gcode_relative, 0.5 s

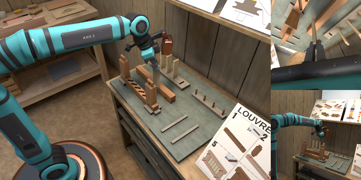R 666 -84 224, 29 -19 -94, 58 82 1, 7. Base. Camera 246 -649 771, 33 64 -70, 84 -54 -9

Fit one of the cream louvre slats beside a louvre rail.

G91 G1 X-43.2 Y5.2 Z-2.6 A0.0 B0.1 C-9.6 S0.0
